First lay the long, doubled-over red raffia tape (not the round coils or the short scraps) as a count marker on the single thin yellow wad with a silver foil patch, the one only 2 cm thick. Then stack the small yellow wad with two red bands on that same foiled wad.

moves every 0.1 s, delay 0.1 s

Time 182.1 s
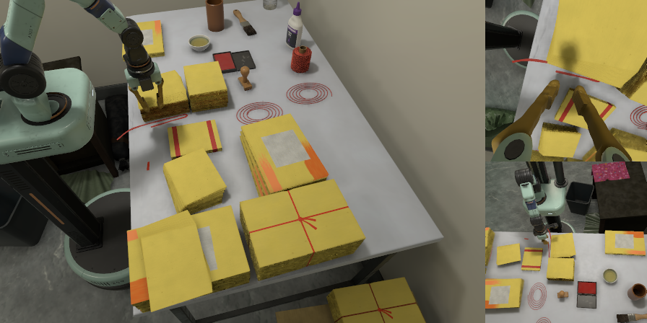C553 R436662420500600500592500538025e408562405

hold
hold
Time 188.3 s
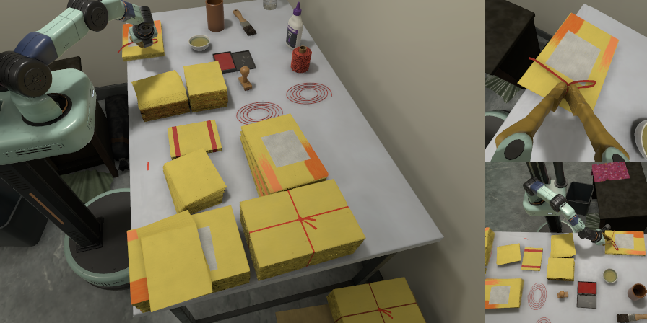C553 R409669514467574559588501548001e407602439

hold
hold
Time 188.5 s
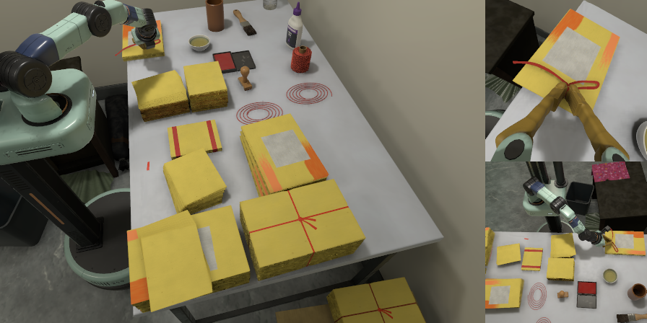C553 R409671514467574559588500548001e407604439

hold
hold
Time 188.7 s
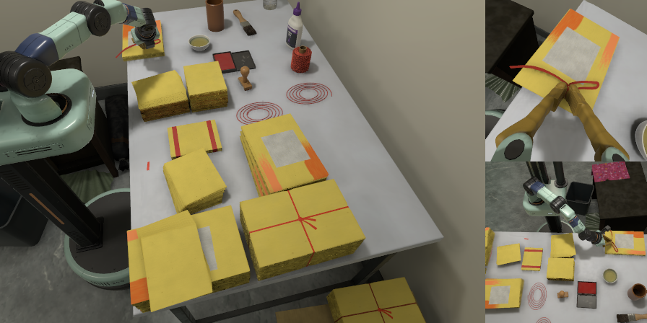C553 R409670514468574559588500548001e407604439

hold
hold
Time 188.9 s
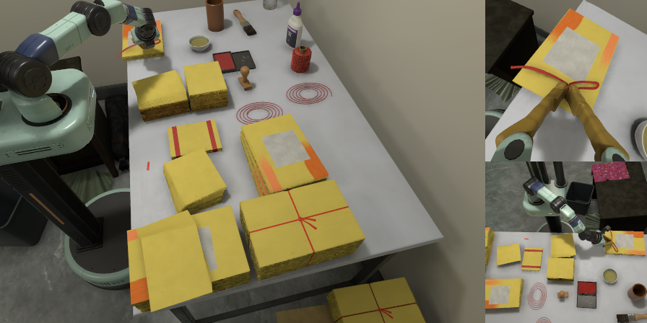C553 R409671514468574559588500548001e407604439

hold
hold
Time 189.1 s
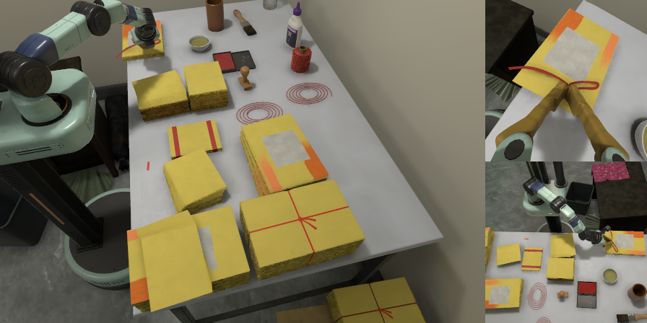C553 R409671514468574559588500548001e407604439

hold
hold
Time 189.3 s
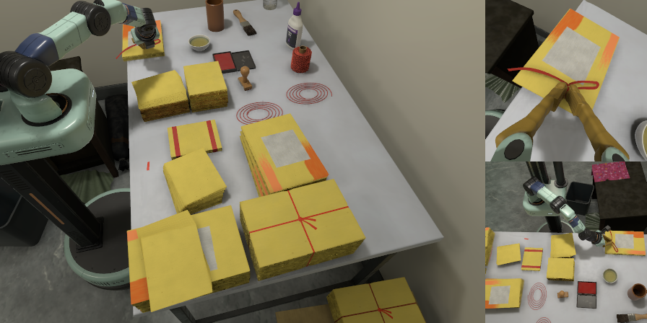C553 R409671514468574559588500548001e407604439

hold
hold
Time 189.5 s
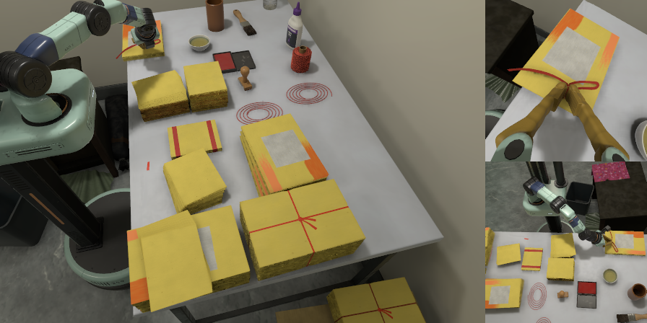C553 R409671514468574559588500548001e407604439

hold
hold
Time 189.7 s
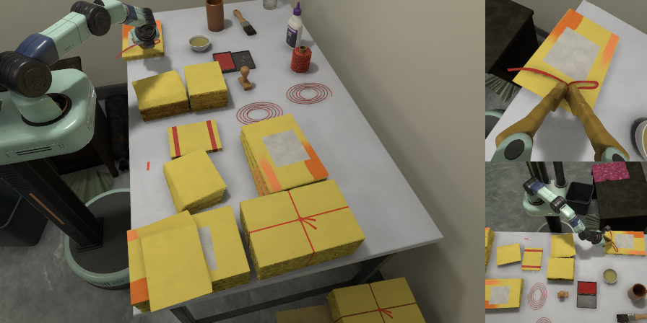C553 R409671514468574559588500548001e407604439

hold
hold
